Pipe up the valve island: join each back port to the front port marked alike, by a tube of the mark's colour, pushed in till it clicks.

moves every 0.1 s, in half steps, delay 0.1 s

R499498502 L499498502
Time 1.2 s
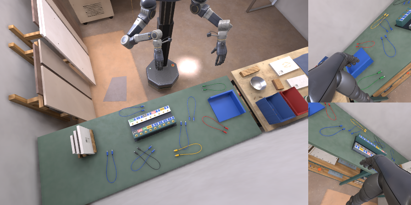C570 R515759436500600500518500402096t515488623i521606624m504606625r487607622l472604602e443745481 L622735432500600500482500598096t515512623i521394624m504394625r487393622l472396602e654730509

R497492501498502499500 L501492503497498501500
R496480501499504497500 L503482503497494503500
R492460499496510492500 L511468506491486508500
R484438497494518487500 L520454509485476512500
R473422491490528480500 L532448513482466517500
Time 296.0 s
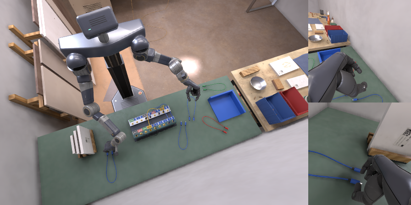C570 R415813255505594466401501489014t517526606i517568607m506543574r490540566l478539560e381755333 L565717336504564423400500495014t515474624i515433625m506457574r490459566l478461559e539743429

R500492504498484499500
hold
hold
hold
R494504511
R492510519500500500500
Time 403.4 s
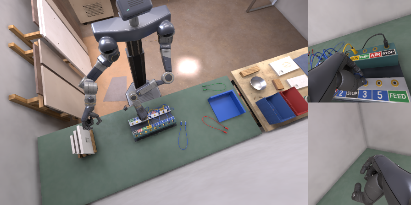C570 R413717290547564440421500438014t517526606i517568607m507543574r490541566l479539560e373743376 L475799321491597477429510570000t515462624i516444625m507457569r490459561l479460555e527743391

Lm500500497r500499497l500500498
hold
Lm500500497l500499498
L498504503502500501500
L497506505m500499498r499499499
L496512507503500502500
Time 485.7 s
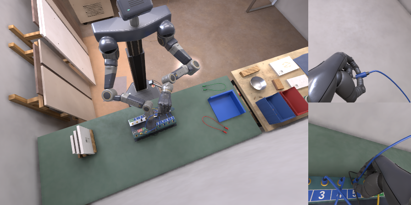C570 R505794303522598499496500400009t515529624i515564626m506543574r490541564l479539559e418746355 L508700303480556420506583556001t517466606i518443608m507454562r490457555l478458551e572728405

Rr500500502
hold
Rr500499501
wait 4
R493494501t500498500i500502500 L501506510502500501500
R486486501501500498500e494490494 L506516522504502505500
R473470503500500496500t500498500e478490495 L515530538514502512500
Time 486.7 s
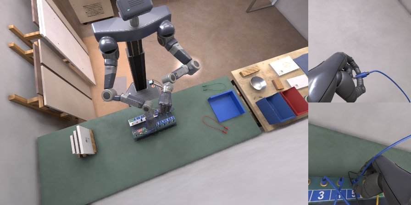C570 R504793303522597499496500400012t515528624i515566626m506543574r490540566l479539560e417746355 L508701304479557420506582557001t517466606i518443608m507454562r490457555l478458551e572728406

R462454506502500492500e463494500 L524544552521502521500t502493497
R454438509504502481500e447500509 L528558561528504527500
R448428512505502471500e434506520 L531568563534504533500t502491495i502510494
R453424519508504461500e431518533 L530576560538504535500t502489494i502511493
R464424528510504453500e443528541 L529582555540506536500t502487493i503512492
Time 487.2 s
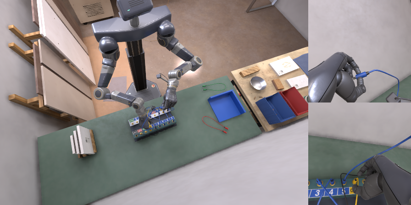C570 R494777305539592502495504400014t515527624i515567626m506543574r490540566l479539560e403746358 L516717319462567436489565575001t518465606i519444608m507454562r490457555l478458551e580735419

R481428538509504450500e457536545 L526588549540506536500t502486493i503514492
R497432546509504448500e474542547 L522594542538506535500t502485492i503515491
R514442553510504449500e492548548 L518600533538506535500
R528452557510504449500e510554549 L516600525536504534500i503515490
R539464561509504448500e522562556 L509594517532504529500
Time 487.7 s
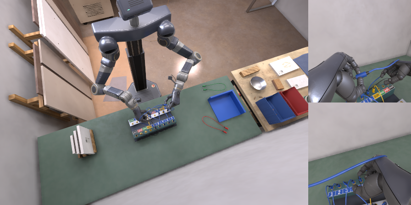C570 R496756319581558506496517402014t515527624i515567626m506543574r490540566l479539560e393760374 L523745333433566466476524594001t518465606i519444608m507454562r490457555l478458551e583747440

R548476561509504450500e534566562 L506582510527504522500t502486493i502513492
R549490557508504456500e542560565 L502560505517502514500t502488494i502512493
R543502549506504464500e541550562 L500536504508500507500t501492496i501508495l500499500
R531508535504502477500 L498516503503500502500t501494497i501507496
R518508521502500488500
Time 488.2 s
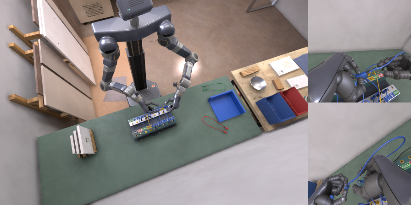C570 R509752333597525506500524403014t515527624i515567626m506543574r490540566l479539560e402774391 L524760335424561477476507597001t518465606i519444608m507454562r490457555l478458550e581752443

R506506510 L496500500
hold
hold
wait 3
R496502500
hold
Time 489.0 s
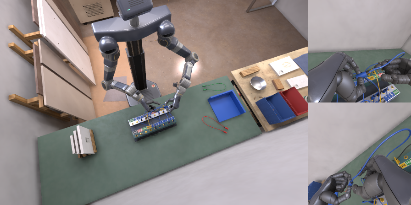C570 R510752334597523506500525403014t515526624i515567626m506543574r490540566l479539560e403775393 L524760334424561477476507597001t518466606i519444608m507454562r490457555l478458550e581752443

hold
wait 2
R503502502500498500500
R513502501501496503500
R521502500502496505500
R522504501502496505500
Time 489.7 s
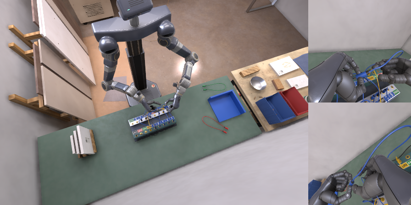C570 R513753334596525509502525403014t515527624i515567626m506543574r490540566l479539560e403774389 L524760334424561477476507597001t518466606i519444608m507454562r490457555l478458550e581752443

R520506502
R516506504
R511504504
R507502504
R502502501
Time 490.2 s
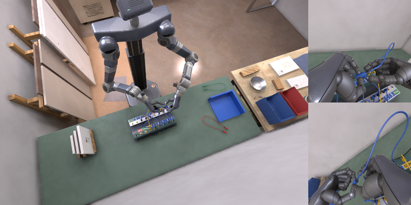C570 R518754335596526510503526403014t515526624i515567626m506543574r490540566l479539560e406773386 L524760334424561477476507597001t518466606i519444608m507454562r490457555l478458550e581752443

hold
hold
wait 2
Rt500506500i500494500
R496500503
Ri500494500
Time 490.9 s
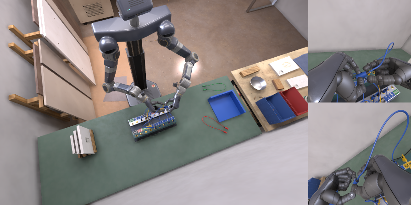C570 R519754334596526510503526403010t515529624i515564626m506543574r490540566l479539560e406773386 L524760334424561477476507597001t518466606i519444608m507454562r490457555l478458550e581752443

Rt500505500i501494500
Rt500504500i501494500
Rt500504500
Rt500501500i500497499
Rt500506498i501492497m500500499r500500499l500500499
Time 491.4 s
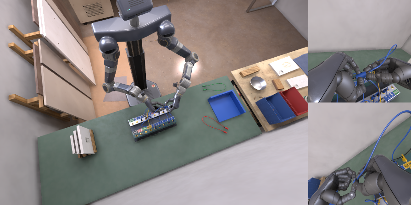C570 R519754334596526510502526403000t515535624i516557626m506543574r490540566l479539560e406773386 L524760334424561477476507597001t518466606i519444608m507454562r490457555l478458550e581752443

Rt501508498i502490497m500500497r500500497l500500497
Rt500506498i501493498
Rm500500497r500500497
Rm500500497r500500497l501501498
Rm500500497l501501498
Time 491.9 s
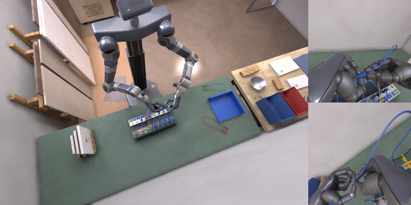C570 R519754334596526510502526403000t515537624i516556626m506544570r490540562l479539556e406773386 L524760334424561477476507597001t518466606i519444608m507454562r490457555l478458550e581752443

Rt501505499m500500497r500501498l500501498
hold
hold
Ri501493498m500501498r499501499l500500499
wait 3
Ri501494498m500499501
Rt500504499 Lt500497499i501504498
Rr500500501l501500501 Lt501500500i500501500
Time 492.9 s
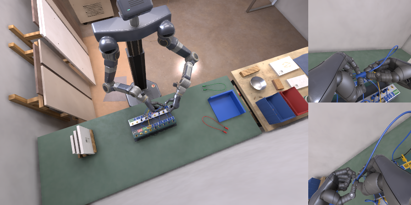C570 R519754334596526510502526403000t515536624i516555626m507544566r490541559l478541554e406773386 L524760334424561477476507597001t518466606i519444608m507454562r490457555l478458550e581752443

Rm500500501 Lt500502500i500499500
Lt500503500i499497500
Lt500504500i499496499
Lt500508500i499490500m500501503r500501502l500501502
Lt499509500m500502507r500502506
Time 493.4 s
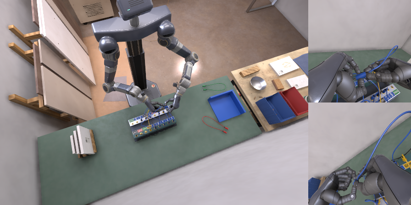C570 R519754335596526510503526403000t514536624i516555626m507544568r490541560l479541555e406773386 L524760334424561477476507597009t518471606i518438608m507455563r490457556l478458551e581752443

Lt499504500i499494500m500502507r500502504l500502504
Lt500499500m500501507r500502506l501502506
Lm500500505r500501505l501501503
Lm500500504
Ll500500502
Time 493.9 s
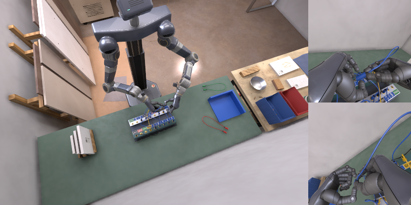C570 R519754335596526510503526403000t514536624i516555626m507544568r490541560l479541555e406773386 L524760334424561477476507597014t518474606i517432608m507457572r490460563l478460556e581752443

L503496504r500500502l500500502
L513494505
L525490509l501500501
L533488511
L533488511
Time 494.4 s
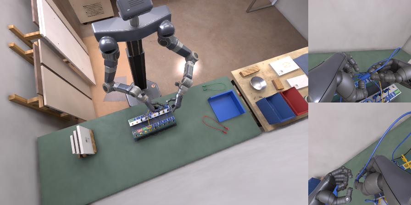C570 R519754335596526510503526403000t514536624i516555626m507544568r490541560l479541555e406773386 L529758336424561477476507597014t518473606i517432608m507457574r490460566l479460558e582751446

L525490509l500501501
L513492505
hold
hold
hold
R485496498501500503500 L498488503500498500500
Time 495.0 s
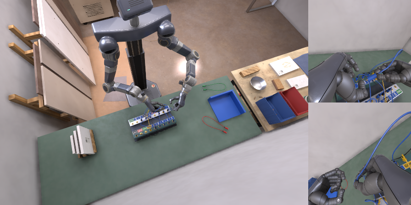C570 R519754335596526510503526403000t514536624i516555626m507544568r490541560l479541555e406773386 L533756337424561477476507597014t518473606i517432608m507457574r490460566l478461559e582751447

R469492494499500506500e484488484 L502472505500494500500
R443490487497498514500e467480482 L513446510500486500500e520470509
R419494478495498522500e453474481 L524426514502476501500
R399506471491498532500e442466486 L539414520503464499500
R389520470490496538500e437462490 L555412528503456499500
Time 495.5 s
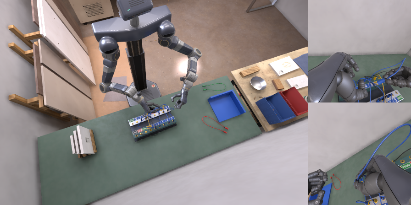C570 R507753331593537509500524403000t514536624i516555626m507544568r490541560l479541555e399770384 L537745338427561469466506594014t518473606i517432608m507457574r490460566l478461559e587745449

R387532469490496543500e437464497 L571418533503452502500
R390546471490496543500t501506498i501494498e445468504 L581430536503450504500
R399560471490496543500t501507498i501493498m500500499r500500499l500500499e452476512 L589442538503450502500
R409572475490496543500e462482515 L595452539503450502500
R421584477490498543500t502508498i502491497m500500498r500501498l500500498e475490516 L598460538503450502500
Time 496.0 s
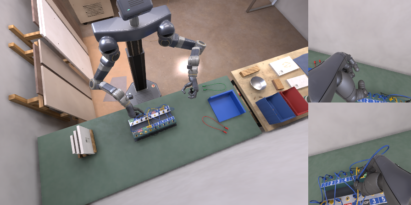C570 R477765323571570507496513401000t514536624i516555626m507544567r490541560l479541555e382762386 L559724346447562442428504569014t518473606i517432608m507457574r490460566l478461559e592732458

R435594482489498540500m500501498r500501498l500501498e486498517 L599468539502450501500
R454594488489498535500t501507498i501492497e496506516 L601474540502450501500
R469586494493498528500t501506498i500494498e503510511 L603480541503450502500
R483564497496498519500t501505499i500495499m500499501r500500501l501499501 L604486539504452500500
R491538500498500508500m500499502l501499502 L600494538504454500500
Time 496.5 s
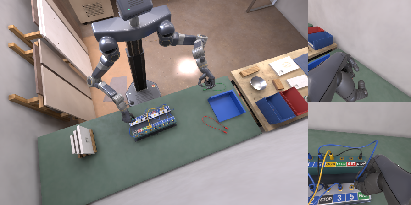C570 R461790318543590501496503400000t514536624i516554626m507545565r490542558l478541552e378761391 L589716357479563425404501527014t518473606i517432608m507457574r490460566l478461559e594725466

R496518500498500503500t501504499r500499502 L589502533502460501500e499496511
Rm500500502r500499502l500500502 L575508530500470500500e497500514
Ri501495499m500500502r500499502 L552510522501482498500e497504514
Rm500500503r500500502l500499502 L528508511501492498500
Rt501504499i500496498r500500502 L510504506
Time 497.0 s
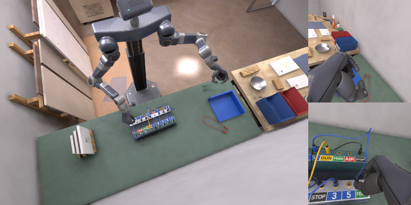C570 R460796317539592500496502400000t514536625i516555626m507544568r490541561l478540555e379763393 L614717365504564423400500495014t518473606i517432608m507457574r490460566l478461559e594724470

Ri500496498m500500502l501499502
Rm500500502r500500502
hold
hold
hold
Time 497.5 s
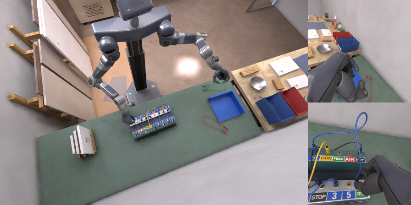C570 R460795317539592500496502400000t514536625i516555626m507544571r490541563l479539557e379763392 L615717365505564424400500494014t518473606i517432608m507457574r490460566l478461559e594724470

hold
Rm500500501l500500501
hold
Rr500499501
hold
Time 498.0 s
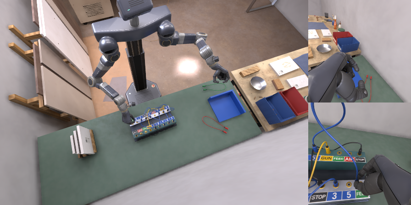C570 R460795317539592500496502400000t514536625i516555626m507544572r490541564l479539558e379763392 L615717365505564424400500494014t518473606i517432608m507457574r490460566l478461559e594724470

hold
hold
hold
hold
R499502502498500495500
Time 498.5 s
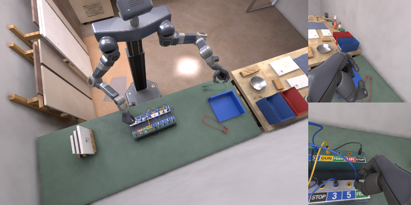C570 R460795317539592500496502400000t514536625i516555626m507544572r490540565l479539558e379763392 L615717365505564424400500494014t518473606i517432608m507457574r490460566l478461559e594724470

R502502501499500490500
R505504503499500486500
R509506505496500482500
R510508503495500484500
R508508502497500489500
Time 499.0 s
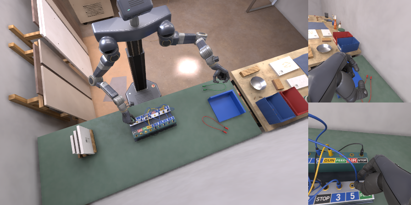C570 R462796318548588499496500400000t514536625i516555626m507544572r490540565l479539558e379765397 L615717365505564424400500494014t518473606i517432608m507457574r490460566l478461559e594724470

R505508503499500493500
R502508501
R500504500
hold
hold
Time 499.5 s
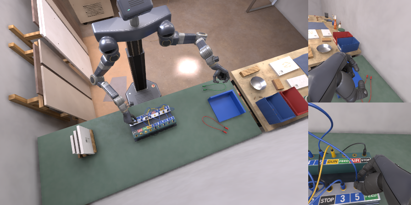C570 R464798318553585498497500400000t514536625i516555626m507544572r490540565l479539558e380767400 L615717365505564424400500494014t518473606i517432608m507457574r490460566l478461559e594724470

hold
hold
hold
R496504503
R496506503499500502500
R499508502499500506500
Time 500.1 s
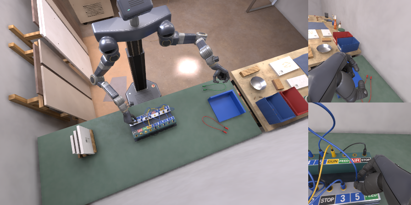C570 R464798318553585498496500400000t514536625i516555626m507544572r490540565l479539558e380767400 L615717365505564424400500494014t518473606i517432608m507457574r490460566l478461559e594724470

R501510503499500513500
R502508501502500522500e511492463
R502510501502500529500
R501512498502500533500
R502514501502500533500
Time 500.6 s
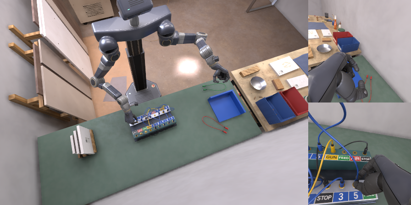C570 R465799318537593498497499400000t515535625i516554626m507544572r490540565l479539558e382766394 L615717366505564424400500494014t518473606i517432608m507457574r490460566l478461559e594724470

R497520501503502524500
R495524502502502513500t499506499i501496499m500500499r500500499l500500499
Ri501495499
R495522502t500508499i501494499m500500498r500501498l500501498
Rt500507498i500495499
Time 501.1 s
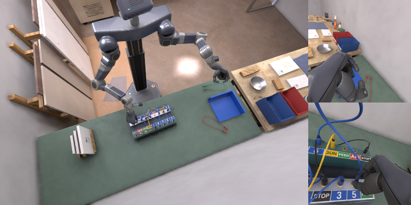C570 R465800318523597498497498400000t515535625i517554626m507544571r490540564l478539557e386764386 L615717366505564424400500494014t518473606i517432608m507457574r490460566l478461559e594724470

Rt500507498i500496499
Ri500497499
Rt500506498
Rm500500501r500500501l501499501
hold
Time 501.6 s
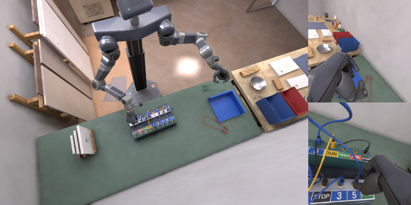C570 R465800318523597498497498400000t516534625i516553626m507544570r490541563l478540556e386765386 L615717366505564424400500494014t518473606i517432608m507457574r490460566l478461559e594724470

R494524503
R494528503
R494534503t499506499m500500501
R491540504
Rt499507499l500500501
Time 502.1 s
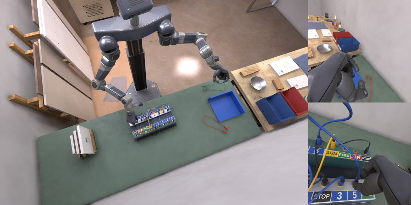C570 R464804318523597498496499400002t515533625i516556627m507544572r490541563l479539557e386765387 L615717366505564424400500494014t518473606i517432608m507457574r490460566l478461559e594724470

R498506499r500500501
R499484502i501495499
R499474502e501488482
R501474503
hold
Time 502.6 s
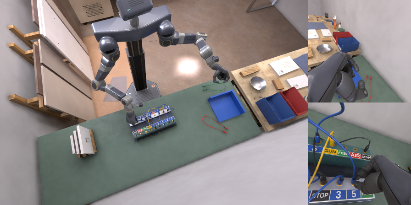C570 R465800318522597499496500400000t514538624i517553626m507544572r490541564l479539558e386764386 L615717365505564424400500494014t518473606i517432608m507457574r490460566l478461559e594724470

hold
Ri500498499
hold
hold
hold
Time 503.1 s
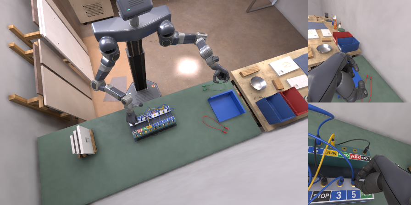C570 R465800318522597499496500400000t515539624i516552626m507544572r490541564l479539558e386764386 L615717365505564424400500494014t518473606i517432608m507457574r490460566l478461559e594724470

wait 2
Rt501499500i500501500m500500501
Rt500494500i499507500r500499501l500500501
Rt501491500i499511500m500500502
Rt501490500i499511500r500500502l500500501
Rt500494500
hold
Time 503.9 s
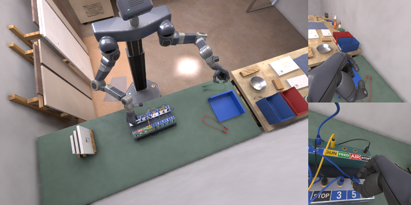C570 R465800318522597499496500400010t515529624i515564625m507544574r490540566l479539559e386764386 L615717365505564424400500494014t518473606i517432608m507457574r490460566l478461559e594724470

hold
hold
hold
hold
hold
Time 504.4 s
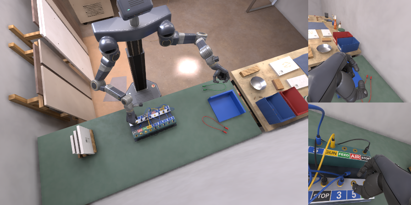C570 R465800318522597499496500400011t515529624i515564625m507544574r490541566l479539559e386764386 L615717365505564424400500494014t518473606i517432608m507457574r490460566l478461559e594724470

hold
hold
hold
hold
hold
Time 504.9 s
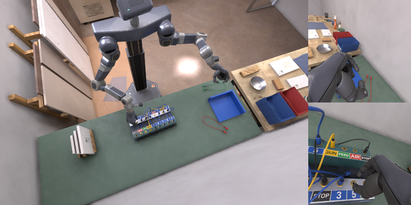C570 R465800318522597499496500400011t515529624i515564625m507544574r490541566l479539559e386764386 L615717365505564424400500494014t518473606i517432608m507457574r490460566l478461559e594724470

R497496501t500502500i500498500
R497488501t500504499i500496499r500500499
R497480501499496502500t501509498i501492498m500500498r500500498l500500498
R500476500498492503500t500502500i500498500m499500500r500499500l501500500
R503480499499482506500t501504499i501496499m500500499r500500499l500500499
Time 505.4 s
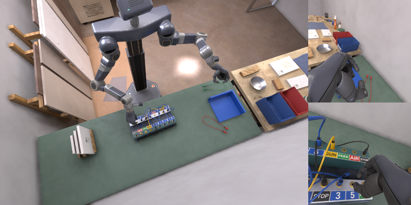C570 R465797318521598499498499400002t515534623i516559624m507544573r490541565l478539558e386763384 L615717365505564424400500494014t518473606i517432608m507457574r490460566l478461559e594724470

R504486497500472512500t499496501i499504501m500500501r500500501l500500501
R506490497498464515500l500500501e492460457
R509492496497460517500
R509492496499458518500t500499501
R509492496499458518500
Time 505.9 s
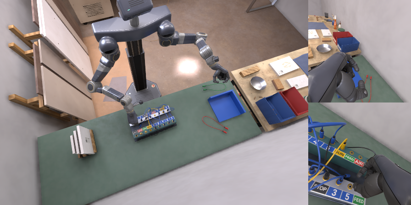C570 R467794317508600502529500404007t515531624i515562625m506544574r490540566l479539560e383755376 L615717365505564424400500494014t518473606i517432608m507457574r490460566l478461559e594724470

R509492496497458517500
R508494498498458515500
R508496498498460515500e509458464
R508498498497460517500
R509500496499458518500
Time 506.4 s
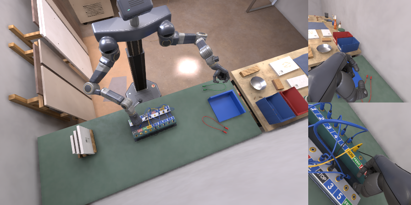C570 R470792315489599500566507426007t515531625i515562625m506544574r490540566l479539560e384742365 L615717365505564424400500494014t518473606i517432608m507457574r490460566l478461559e594724470

R511504497499458518500
R511508497497458517500
R510508499497458517500
R508508498497460517500
R508508498497460517500
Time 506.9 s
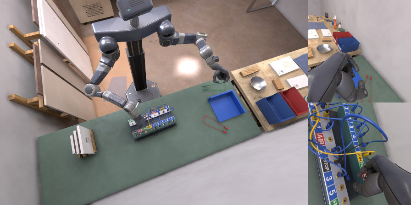C570 R472793314475596492587519454007t515531625i515562625m506544574r490540566l479539560e388736359 L615717365505564424400500494014t518473606i517432608m507457574r490460566l478461559e594724470

R508508498500458516500e532476475
R508508498499458518500e534476476
R510508499497458517500e537484479
R510510499498460515500e536486481
R505514498499466513500
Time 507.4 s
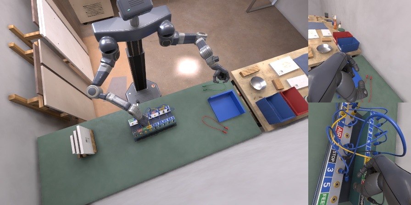C570 R475796313465591478594534490007t515531625i515562625m506544574r490540566l479539560e396731354 L615717365505564424400500494014t518473606i517432608m507457574r490460566l478461559e594724470

R503518499499474511500
R500524500499486506500
R499528502499494502500
R497522501
R497514501
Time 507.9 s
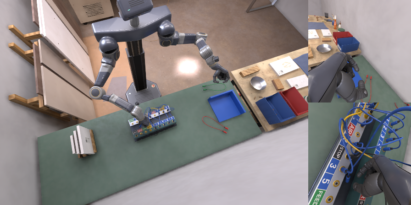C570 R476802312463588471591540506007t515531625i515562625m506544574r490540566l479539560e401732352 L615717365505564424400500494014t518473606i517432608m507457574r490460566l478461559e594724470

hold
hold
hold
R496506503
R495514504
R493522505
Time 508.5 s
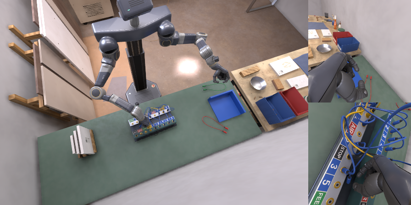C570 R476804312463588472591540506007t515531625i515562625m506544574r490540566l479539560e401733352 L615717365505564424400500494014t518473606i517432608m507457574r490460566l478461559e594724470

R492526507
R493524508
R493520508
R493514508
R494510506
